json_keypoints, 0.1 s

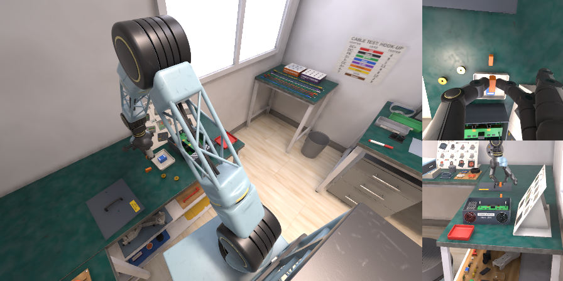R 690 140 126, 6 4 -100, 97 22 7, 8, tips 0 -17 175, 30 102 174, 0 14 177, -30 100 175. Camera 7 160 861, 57 -38 -73, -55 -84 0
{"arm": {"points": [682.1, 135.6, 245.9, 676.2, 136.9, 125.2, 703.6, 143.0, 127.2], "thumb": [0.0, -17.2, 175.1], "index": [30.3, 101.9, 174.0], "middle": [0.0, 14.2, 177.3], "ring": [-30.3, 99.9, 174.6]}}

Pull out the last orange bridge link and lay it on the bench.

{"arm": {"points": [671.9, 179.9, 229.2, 668.6, 188.5, 109.1, 688.1, 192.8, 110.5], "thumb": [0.0, -5.0, 169.7], "index": [30.3, 108.5, 169.3], "middle": [0.0, -5.5, 168.0], "ring": [-30.3, 99.6, 174.8]}}
